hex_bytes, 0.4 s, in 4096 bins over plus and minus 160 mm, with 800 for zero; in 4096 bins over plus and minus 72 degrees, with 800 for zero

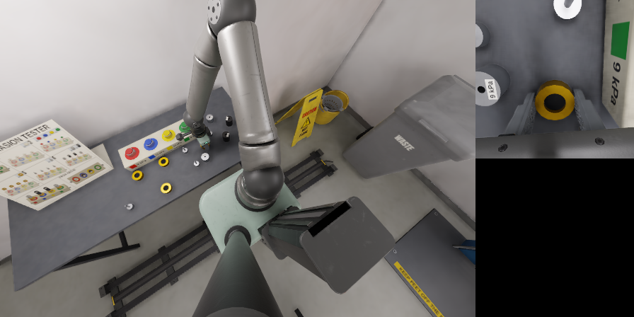R -172 740 375, 0 100 0, -52 0 85, 46. Base. Camera 754, 0 93 37, 100 0 0

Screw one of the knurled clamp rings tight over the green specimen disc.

80280A71E8028007D5AE5800800800
